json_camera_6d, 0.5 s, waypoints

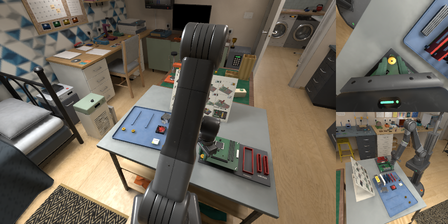R 184 229 798, 0 75 66, -43 -59 68, 28. Base. Camera 744, 0 -76 -65
{"arm": {"position": [0.184, 0.229, 0.798], "rotation": [-0.901, 0.284, -0.328, -0.434, -0.591, 0.680], "gripper": 0.028}, "base": [0.000, 0.000, 0.000]}

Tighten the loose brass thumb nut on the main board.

{"arm": {"position": [0.185, 0.228, 0.798], "rotation": [0.054, 0.653, -0.756, -0.999, 0.037, -0.039], "gripper": 0.028}, "base": [0.000, 0.000, 0.000]}
